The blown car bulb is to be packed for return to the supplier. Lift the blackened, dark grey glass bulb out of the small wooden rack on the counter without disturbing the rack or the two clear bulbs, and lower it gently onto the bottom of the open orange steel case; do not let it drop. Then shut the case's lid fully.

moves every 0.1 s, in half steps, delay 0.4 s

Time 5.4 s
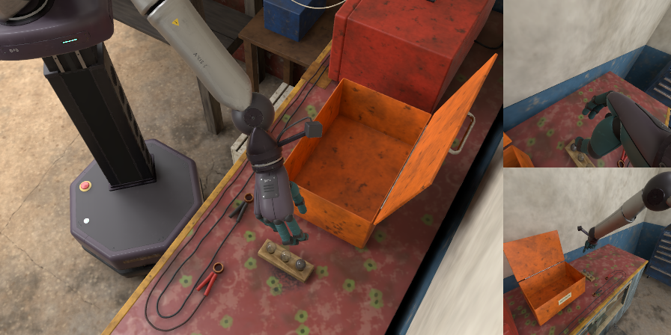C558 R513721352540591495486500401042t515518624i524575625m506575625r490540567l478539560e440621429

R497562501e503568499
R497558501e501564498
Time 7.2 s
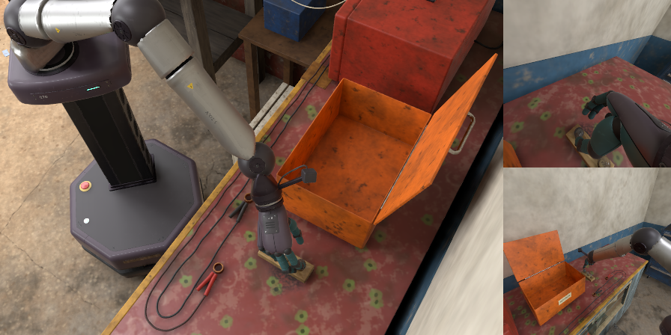C558 R513759352541591494486500401042t515518624i524575625m506575625r490540567l478539560e440659429

R497514501t500501500
R497530501t500505500i500498500m500498500r500500499l501500499
R498544499t500500501i500501500m500501500l501500500
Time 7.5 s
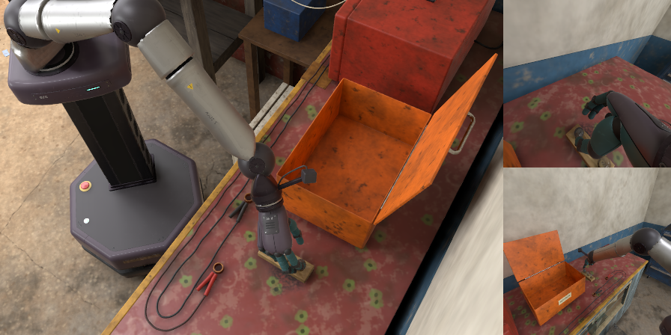C558 R513759352541591495486500401042t515518624i524575625m506575625r490540567l478539560e440659429

R499550497t500504500i500498500m500498500l500500499
R499548497t500499500i500501500m500501500l500500501
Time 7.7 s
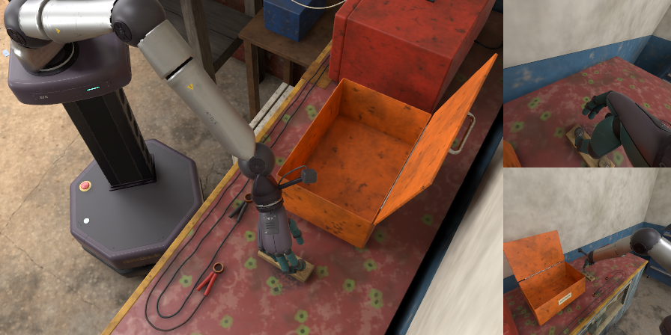C558 R513759352541591495486500401042t515518624i524575625m506575625r490540567l478539560e440659429

R500542500t500505499i500498500m500498500l500500499
R502538501t499500500i500501500m500501500l500500501
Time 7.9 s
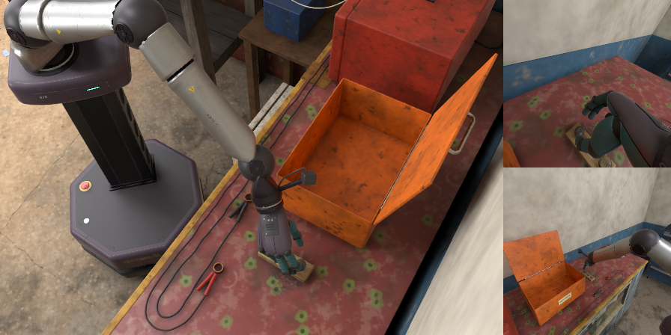C558 R513763352540591495486500401039t515521624i524574625m506575625r490540566l479539559e441662429

R504532502t500504500i500498500m500498500l500500499
R502522501t501507499i500496500m500496500r500500497l500500498
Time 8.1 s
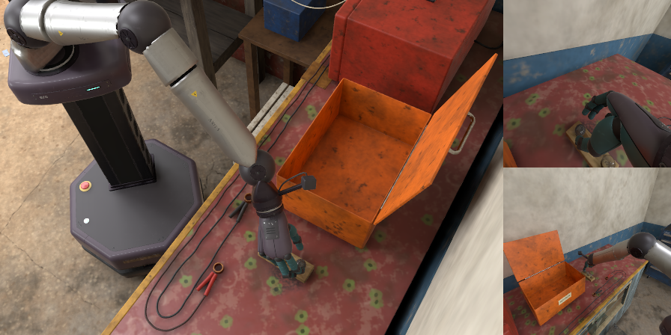C558 R513766351540591495486500401038t515521625i524574625m506574625r490540566l479539559e441664429

Rt500498500i500498500m500498500r500500501l501500500
Rr500500501l500500501
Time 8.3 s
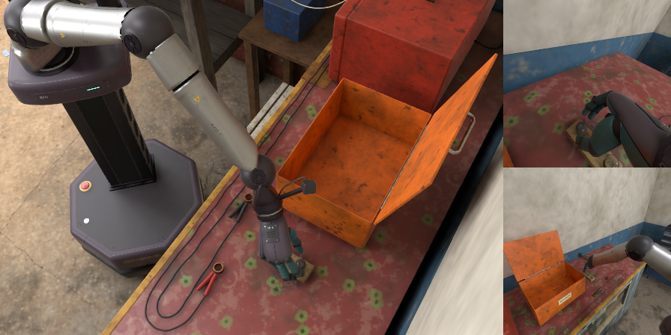C558 R513770351540591495486500401036t515523624i524574625m506574625r490540566l479539559e442667429

Rt500502500i500496500m500496500
Rt500504500
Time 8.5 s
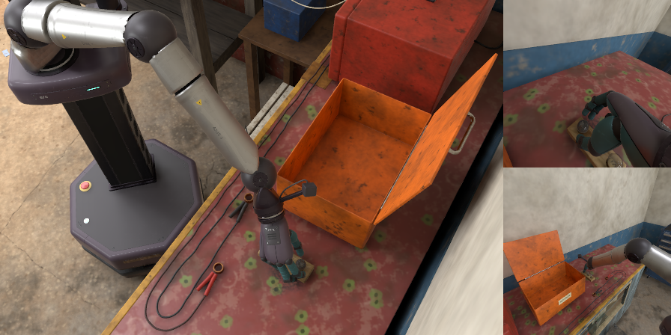C558 R513773351540591495486500401031t515526624i524572625m506572625r490540565l478539558e443670429

Ri500495500m500496500
Rt500503500i500495500m500496500
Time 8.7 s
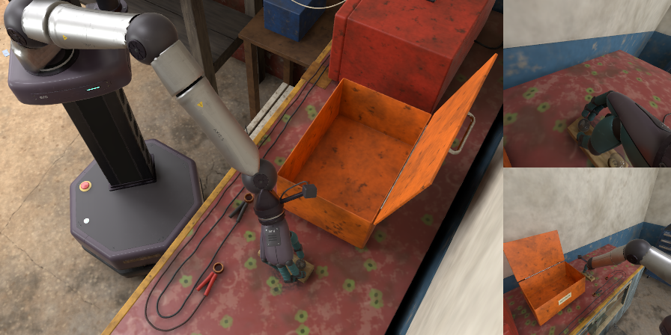C558 R514773351540591495486500401031t515525624i524571625m506571625r490540565l479539559e443671429

Rt500503500i500495500m500496500
Rt500503500i500495500m500496500
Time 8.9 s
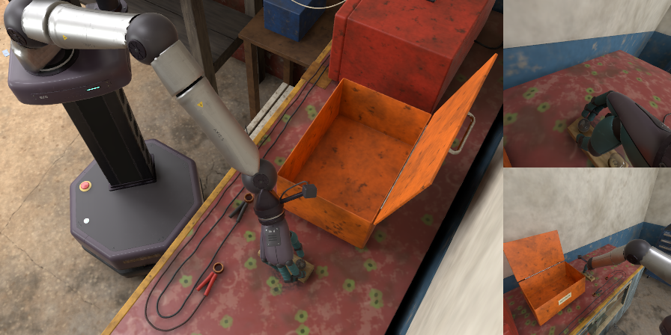C558 R514773351541591495486500401029t515525624i524569625m506569625r490540566l478539559e443671429

Rt500499500i500500499m500496500
Ri500501500m500496500
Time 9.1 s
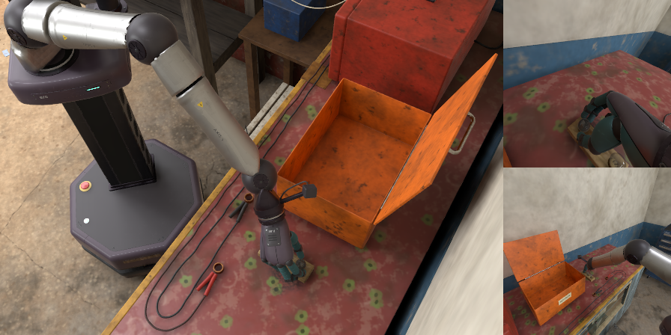C558 R514773351541591495486500401024t515527624i524566625m506567625r490540566l478539559e443671429

Rt500502500i500498500m501500500
Rt500508498i499496499m500500499r500500499l501500499
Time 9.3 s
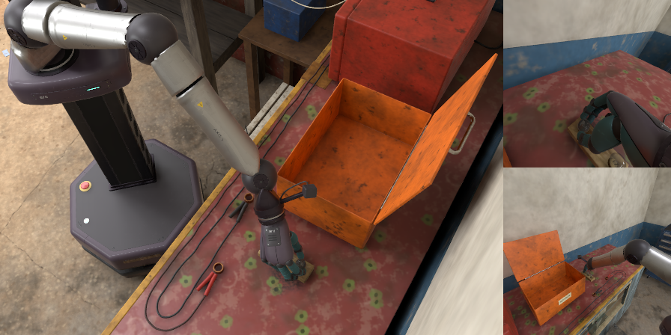C558 R514773351541591495486500401020t515528624i524563626m506564625r490540566l478539559e443671429

Rt501509498i499495499m500499499r500500497l501500497
R499492502t501506499i499497499
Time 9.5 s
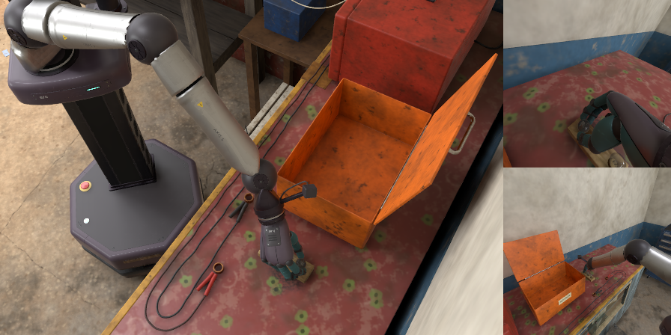C558 R514773351541591495486500401021t515527624i524564625m506563625r490540566l478539559e443671429

R499486502t501506499i500496499m500497499r500500497l500500497
R499472502t501507499i500495499r500500497
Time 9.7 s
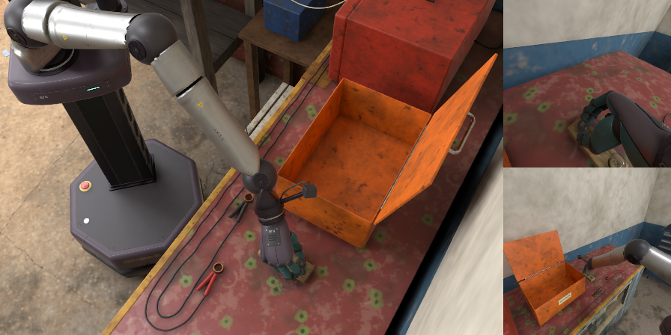C558 R514773351541591495486500401020t515527624i524563626m506563625r490540566l478539559e443671429

R497464501t501508498m500497499r500500497l500501498
R497454501t501509498i499495499m500496499r500500497l501501498
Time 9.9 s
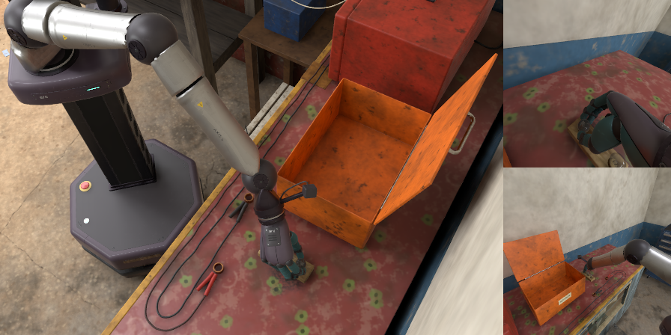C558 R514773351540591495486500401019t515529624i524563625m506563625r490540563l479539557e443671429

R496454503i499494499r500500497l501501498e487468494
R496464503r500501498l500501498
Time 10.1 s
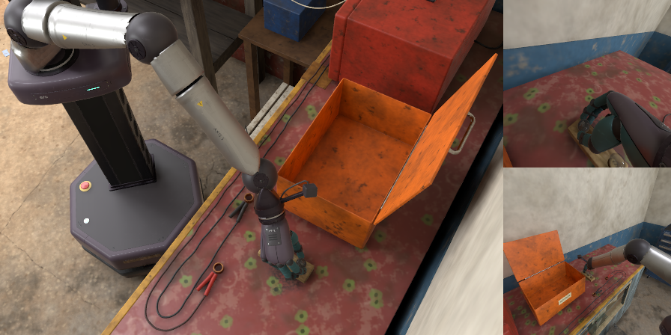C558 R514772351541591495486500401019t515529624i524563625m506563625r490540562l479539555e443670429

R496478503i499494498r499501498
Rt501510498l500501498
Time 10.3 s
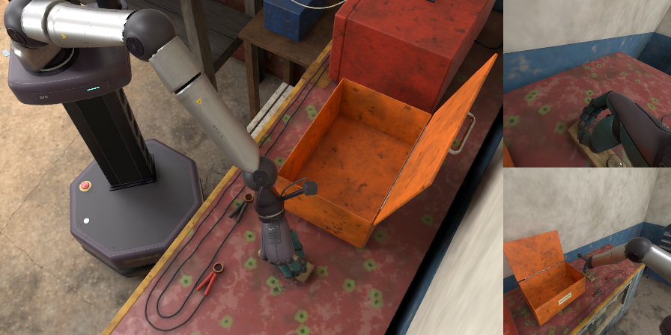C558 R514770351541591494486500401018t515529624i524563626m506563625r490540560l479540554e443669429

Rr500501499
Rt502510497
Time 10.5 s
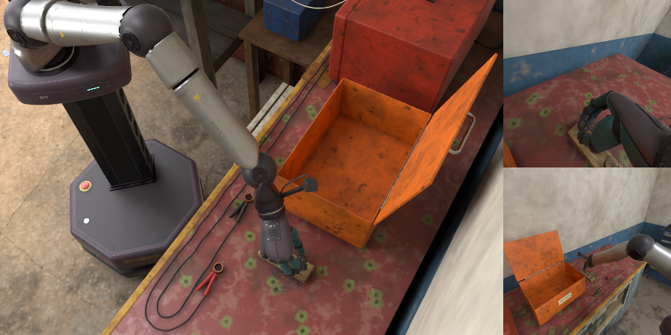C558 R514766351541591494486500401018t515529624i524562626m506562625r491540558l479541553e442666429

Rt502511497m500496498r500502499
R499488506
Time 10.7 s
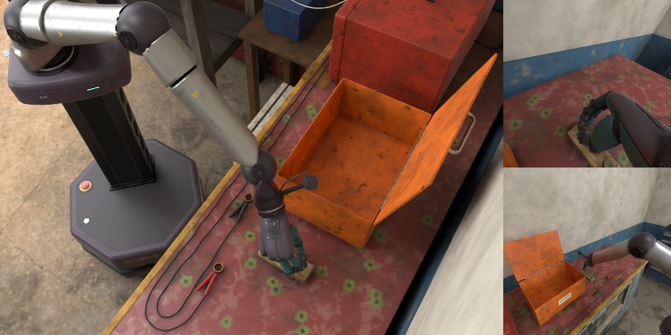C558 R514764351541591495486500401018t515529624i524562626m506562625r490541557l479541552e441664428

R504472513
R509446527i499493498
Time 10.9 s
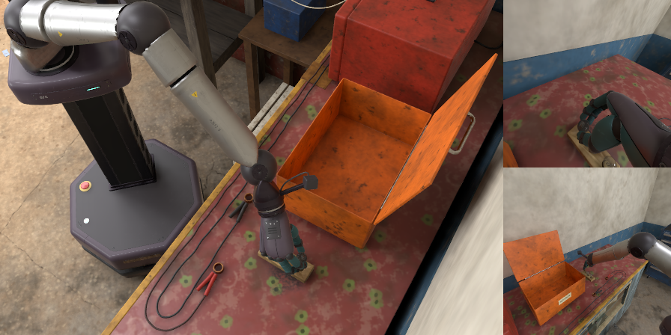C558 R514764351541591495486500401018t515529625i524562625m506562625r490541557l479542551e441664428

R516420539497502501500t502511497
R520398553m499495498
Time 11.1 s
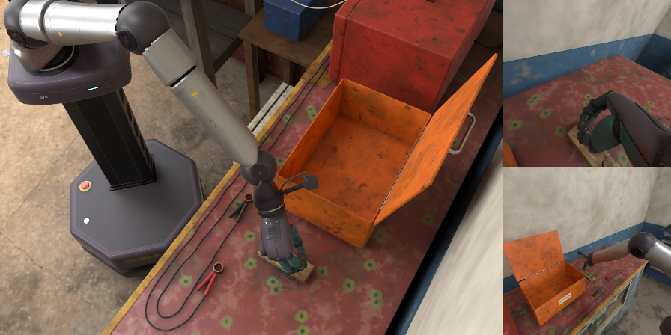C558 R514764351541591495486500401018t515529624i524562626m507562625r490542556l479542551e441664428

R523382561496500503500t502512497i498493498
R527376567497494505500
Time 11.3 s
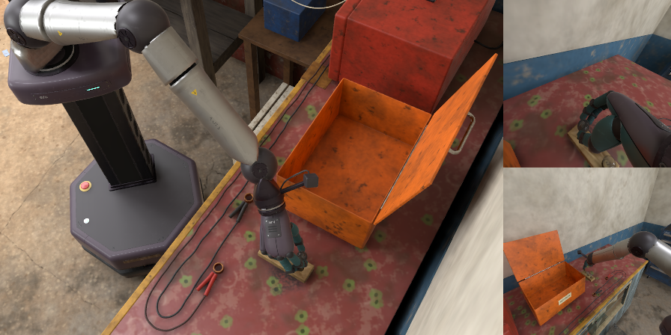C558 R514762352541591494486500401018t515529624i524562626m507562625r490543556l479542551e441663429

R531378572497484510500
R533392573496474516500
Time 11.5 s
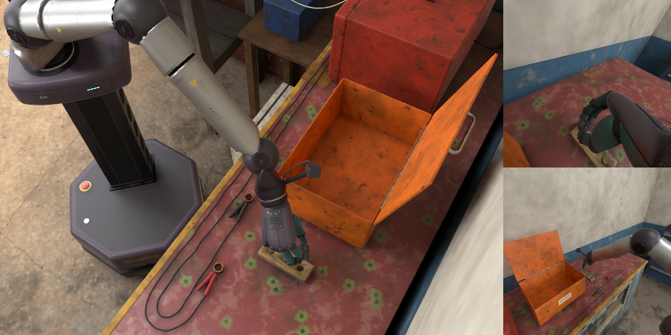C558 R515756355540591494486500401018t515529624i525562626m507562625r490543556l479542551e440659431

R533414568496466521500
R530438560495460522500e477472493
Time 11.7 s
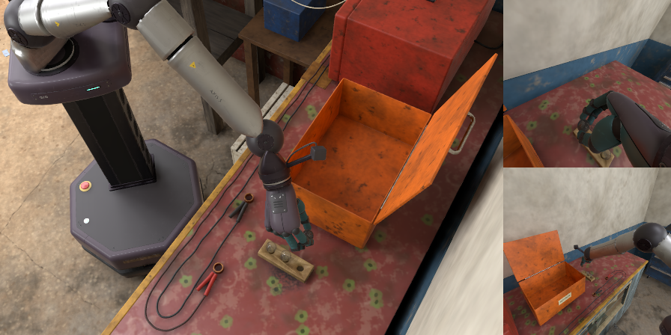C558 R517747360540591493486499401017t515529624i524562626m506562625r490543556l479542551e440653434

R528456552495458522500
R525470544495456522500
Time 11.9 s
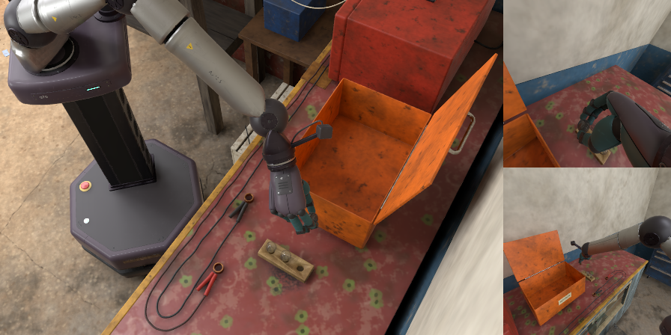C558 R520738365538592494490497401017t515529624i524562626m506562625r490543556l479542551e438647438

R522478540495456522500
R521488538495456522500
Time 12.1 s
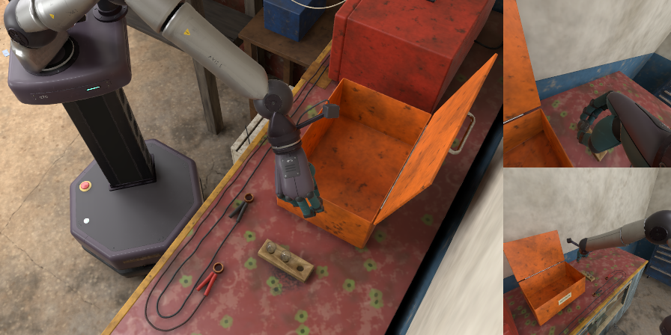C558 R523730372531595497502496400017t515529624i524562626m506562625r490543556l479542551e434641439

R520494535495456522500
R520500535496456525500
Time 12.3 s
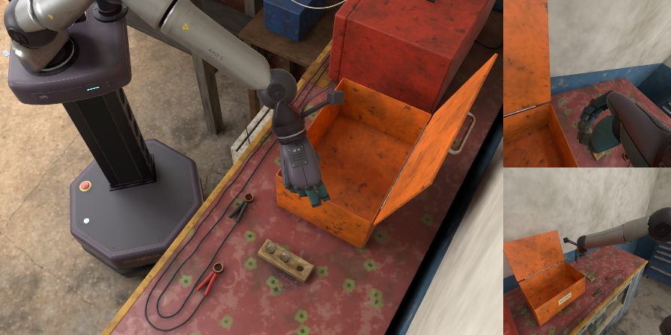C558 R525728375527596498511495401017t515529624i524562626m506562625r490543556l479542551e434641438

R519502534496456525500
R519504534497456523500
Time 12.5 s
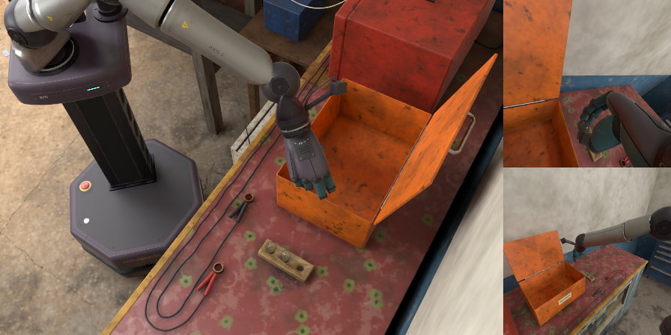C558 R526727378521598500523495403017t515529624i524562626m506562625r490543556l479542551e432640437

R520508535495456522500m500496499
R520514537495456522500
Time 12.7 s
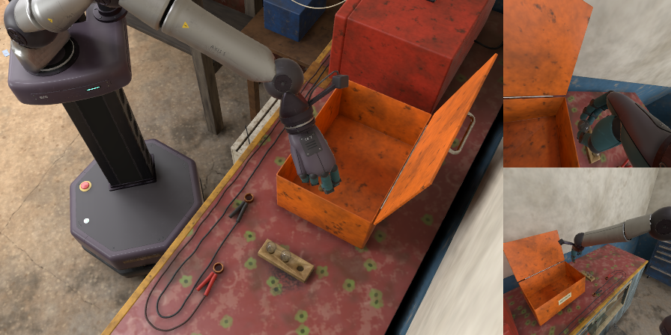C558 R528727381513599501538496408017t515529624i524562626m506562625r490543556l479542551e432641435

R523520539495456522500
R525530544495456522500
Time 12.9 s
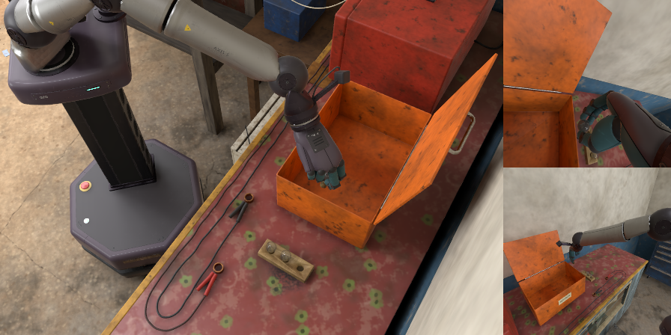C558 R529727383507600501546498411017t515529624i524562626m506562625r490543556l479542551e432642434

R528544547497456523500
R528562552496460521500
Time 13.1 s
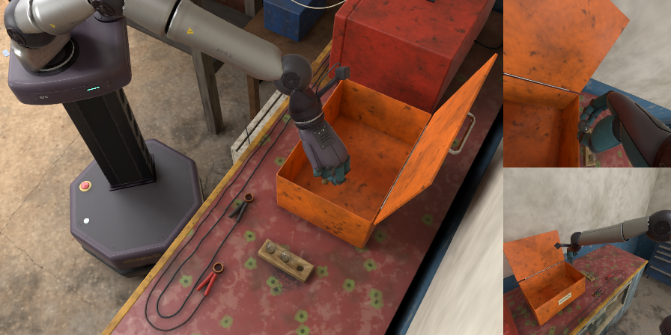C558 R531728386501600501557500418017t515529624i524562626m506562625r490543556l479542551e433643433

R529582553496468516500
R528598552497478510500
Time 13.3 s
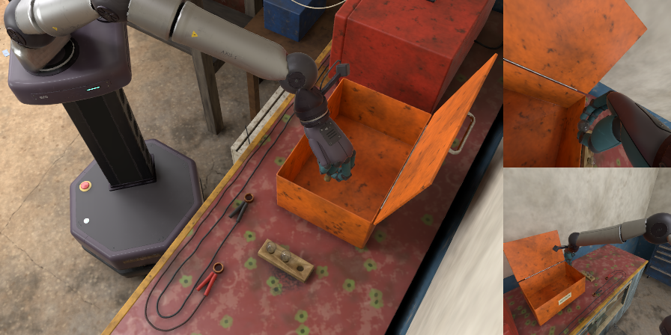C558 R533729388495600499566503425017t515529624i524562626m506562625r490543556l479542551e434646432

R525606548
R520608541500498500500
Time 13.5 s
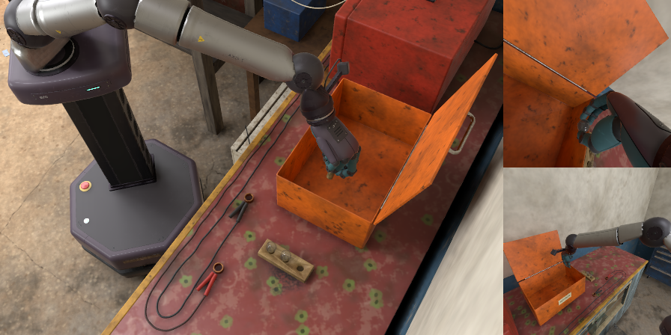C558 R535734393487599497576508435017t515529624i524562626m506562625r490543556l479542551e437652431

R517608538
R513602531
